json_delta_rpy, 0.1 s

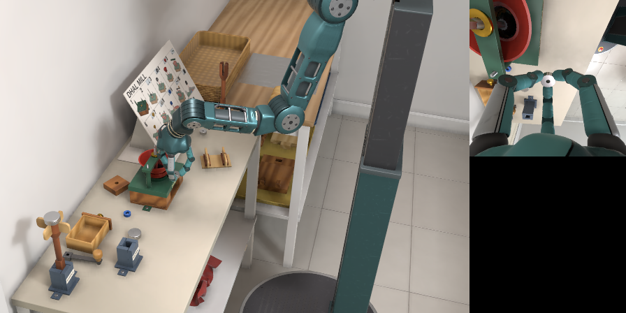R 454 152 145, 0 0 -100, -92 38 0, 19, tips 0 -17 152, 16 9 152, -16 9 152. Base. Camera -31 1494 1229, 18 -79 -58, -97 -25 4

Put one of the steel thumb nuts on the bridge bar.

{"arm": {"position": {"x": 13.9, "y": 1.0, "z": 12.1}, "rotation": {"roll": 0.0, "pitch": 0.1, "yaw": 3.9}, "grip": 0.03}}
